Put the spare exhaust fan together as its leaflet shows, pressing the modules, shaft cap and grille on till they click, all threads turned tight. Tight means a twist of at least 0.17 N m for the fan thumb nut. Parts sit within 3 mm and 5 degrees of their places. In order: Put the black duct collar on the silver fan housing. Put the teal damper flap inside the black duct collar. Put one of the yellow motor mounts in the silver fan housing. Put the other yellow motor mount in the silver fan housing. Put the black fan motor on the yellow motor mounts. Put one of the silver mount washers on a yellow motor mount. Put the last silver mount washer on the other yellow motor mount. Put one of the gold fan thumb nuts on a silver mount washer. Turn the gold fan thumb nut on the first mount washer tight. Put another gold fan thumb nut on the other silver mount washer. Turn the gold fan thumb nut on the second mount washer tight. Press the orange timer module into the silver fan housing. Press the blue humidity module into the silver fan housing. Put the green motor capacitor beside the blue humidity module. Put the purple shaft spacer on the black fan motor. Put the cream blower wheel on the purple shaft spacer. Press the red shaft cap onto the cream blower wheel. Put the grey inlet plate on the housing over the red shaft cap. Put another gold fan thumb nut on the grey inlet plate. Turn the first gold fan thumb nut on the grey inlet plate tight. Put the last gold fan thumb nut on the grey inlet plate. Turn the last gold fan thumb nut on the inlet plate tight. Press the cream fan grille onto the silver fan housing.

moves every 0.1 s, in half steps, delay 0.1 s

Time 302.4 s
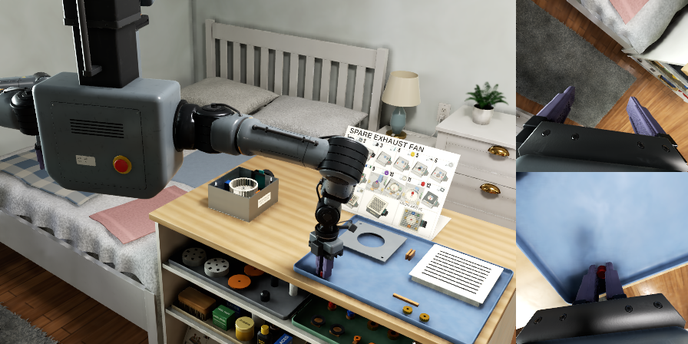C525 R553741592500600500561500421017e550622537 L332701681500600500598500478094e277618637

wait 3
R498476504
R493454510
R480452531
R467460558
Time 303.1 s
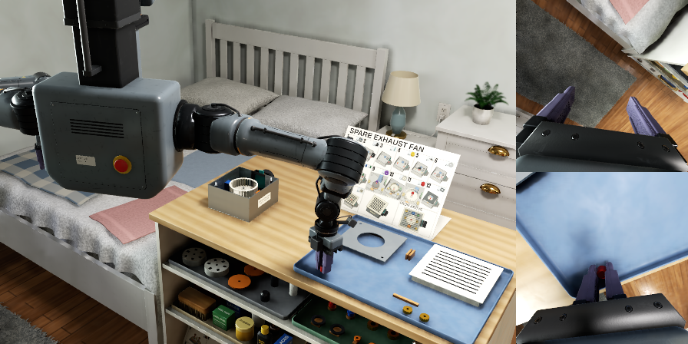C525 R553736593500600500561500421017e549621535 L332701681500600500598500478094e277618637

R455468580498498500500
R449472587
R449474589500498502500
R447474587
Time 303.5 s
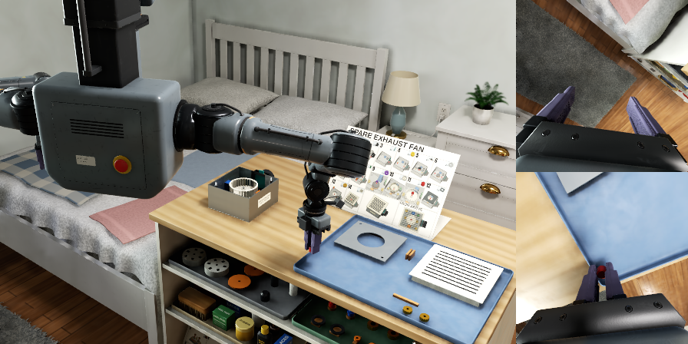C525 R544729609501600499561499421017e555622547 L332701681500600500598500478094e277618637

R449474587500498500500
R449474589
R447474587
R449474587500498500500e502490608
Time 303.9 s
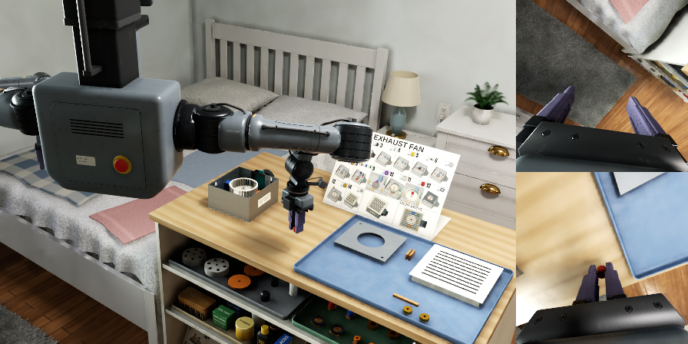C525 R533723628500600499562499422017e559623568 L332701681500600500598500478094e277618637

R449474587
R449474587
R449476587
R449474587500498500500
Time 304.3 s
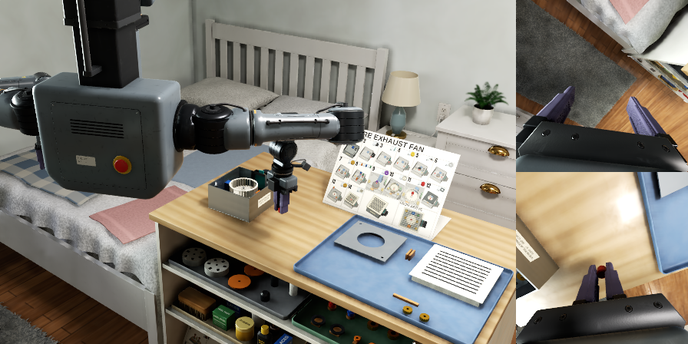C525 R521717648500600499563499422017e558621592 L332701681500600500598500478094e277618637

R449474587
R447476587500498500500e459476594
R447480587e453466591
R449484589502498500500e445466587
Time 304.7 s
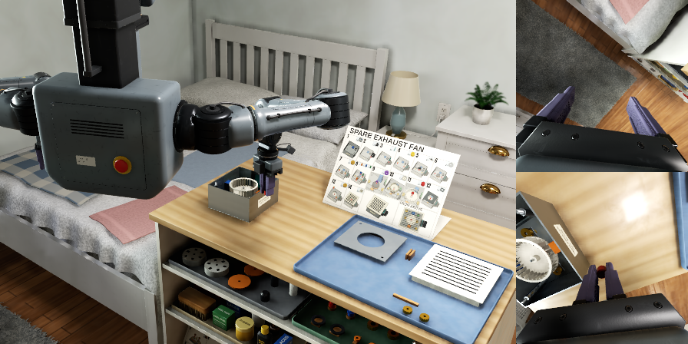C525 R510712667500600499564499423017e551617613 L332701681500600500598500478094e277618637

R449492589e437472585
R449498587500498500500e435486578
R451506583e432502572
R456514574
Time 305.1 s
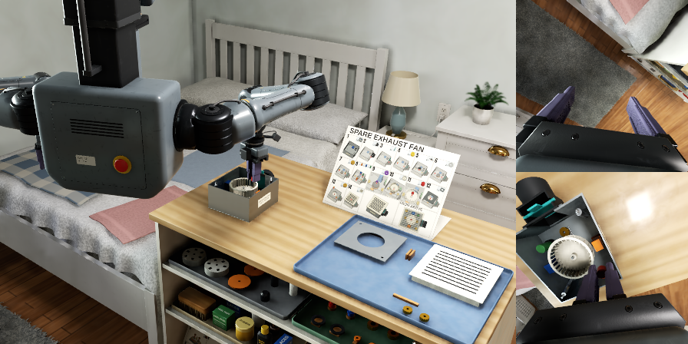C525 R498710689500600499565499424017e534612637 L332701681500600500598500478094e277618637

R467530552
R480544535
R491548516
R498540504
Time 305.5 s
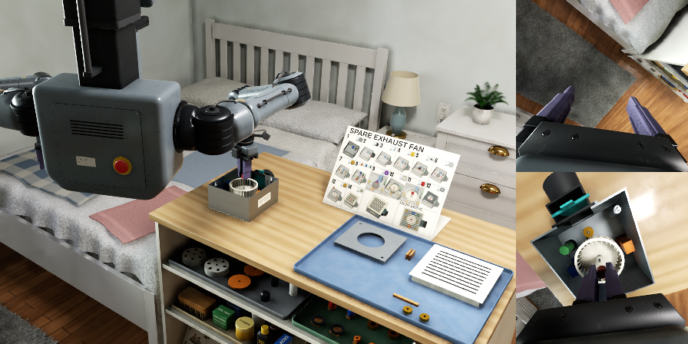C525 R492716700500600499565499424017e526616643 L332701681500600500598500478094e277619637

R502524500
hold
R500500500
hold
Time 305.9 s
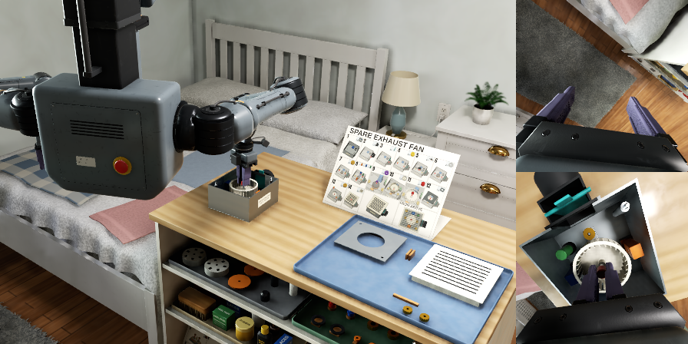C525 R492722700500600499565499424017e525619644 L332701681500600500598500478094e277619637

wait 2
R500502500
R500504500
R500508500500498500500
R500508500
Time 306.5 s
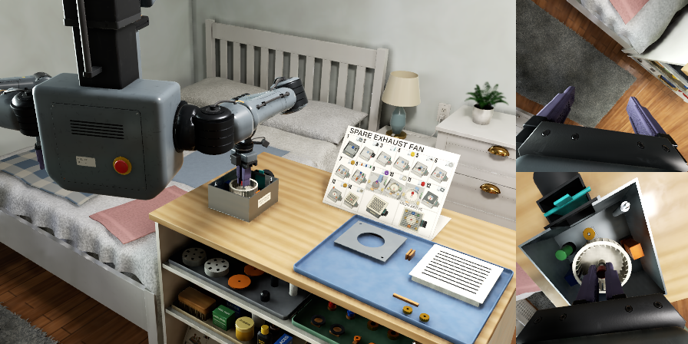C525 R491722700500600499565499424017e525620644 L332701681500600500598500478094e277619637

R500508500
R500506500
R500506500
R500504500
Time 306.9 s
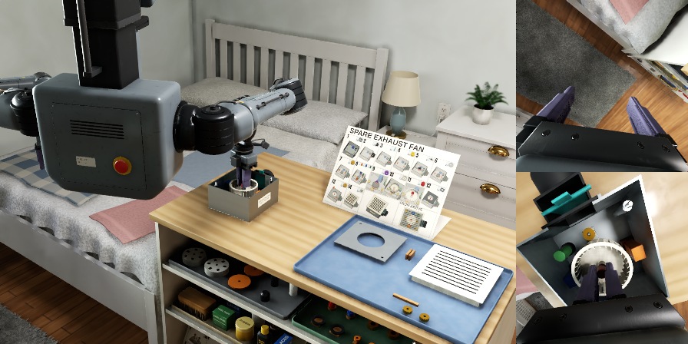C525 R491724700500600499566499425017e525620644 L332701681500600500598500478094e277619637

R500504500
hold
hold
hold
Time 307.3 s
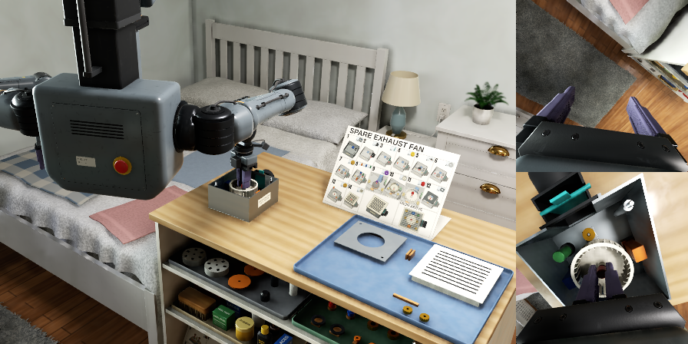C525 R491725700500600499566499425017e525621645 L332701681500600500598500478094e277619637

hold
R500502500
R500506500
R500508500
R500510500
R500510500
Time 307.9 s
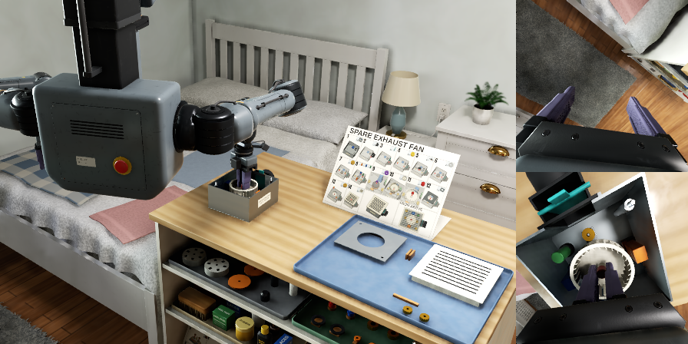C525 R491726700500600499566499425017e524622645 L332701681500600500598500478094e277619637

R500512500
R500512500
hold
R500514500
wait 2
R500510500
R500506500
R500502500
R500498500
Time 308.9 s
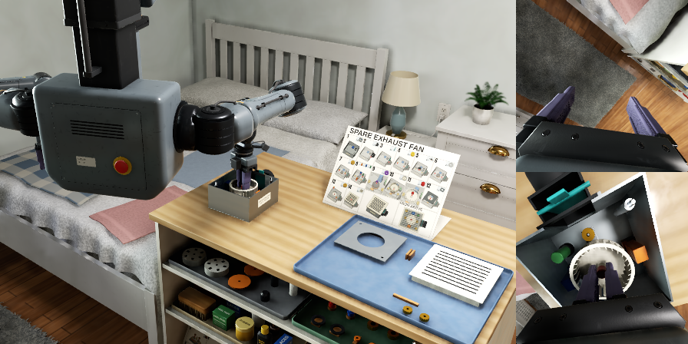C525 R491726700500600499566499425017e524622645 L332701681500600500598500478094e277619637

R500496500
hold
hold
R500496500500500500510
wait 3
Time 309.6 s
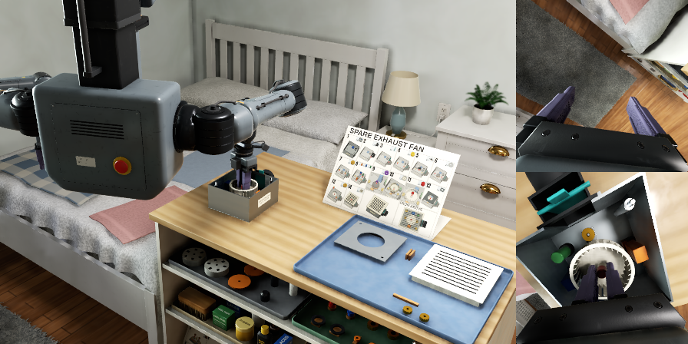C525 R491725700500600500566499425027e525621645 L332701681500600500598500478094e277619637

hold
hold
R500502500
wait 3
R500484500
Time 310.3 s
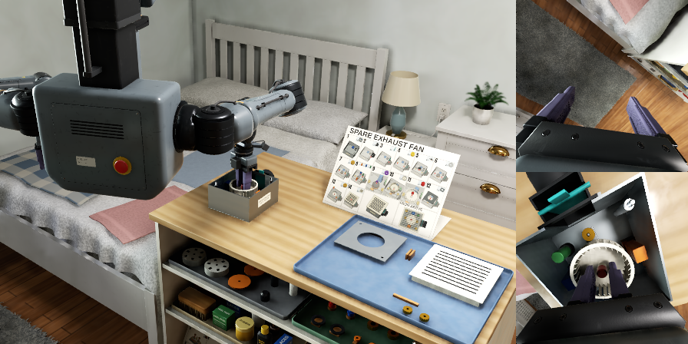C525 R491725700500600499566499425027e525622645 L332701681500600500598500478094e277619637

R502464500
R508444496
R517436489500500500527e523458481
R539448476500498500500e540462466
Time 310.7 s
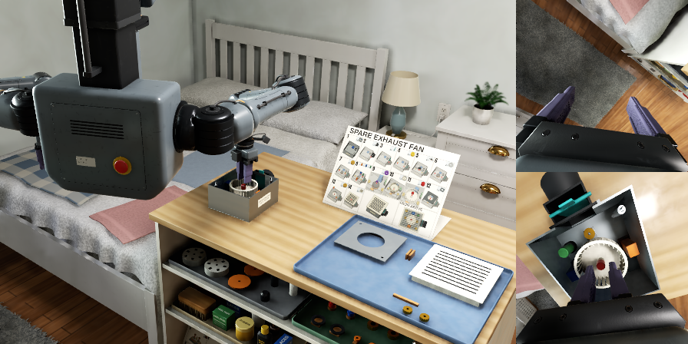C525 R493716699500600500566500425027e526618643 L332701681500600500598500478094e277619637

R562470463500496500500e549476455
R583488451500496500500e562488439
R591496445500496500500e562492431
R593504445500496500500
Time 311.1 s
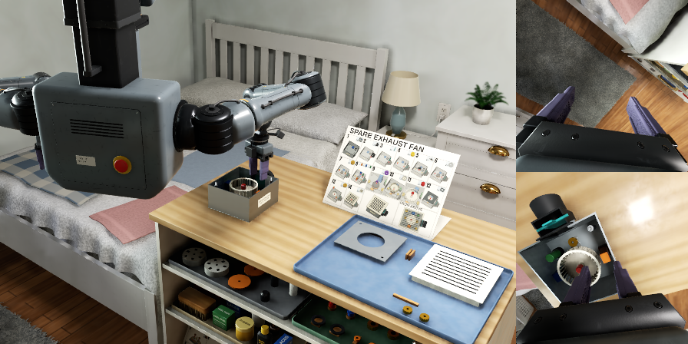C525 R507710690500600500568500426049e537612633 L332701681500600500598500478094e277618637

R593510445498494500500
R593512445498494500500
R591520445500496500500
R591524447500496500500
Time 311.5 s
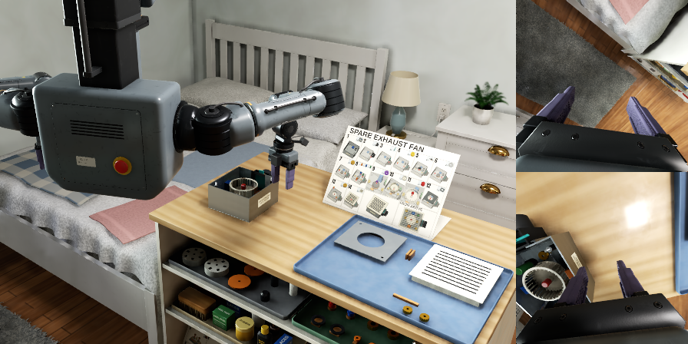C525 R530713677500600500571500429054e551613613 L332701681500600500598500478094e277619637

R591528445500494500500e527508439
R591530447500494500500
R591528447500496500500
R591530445500496500500e519526441
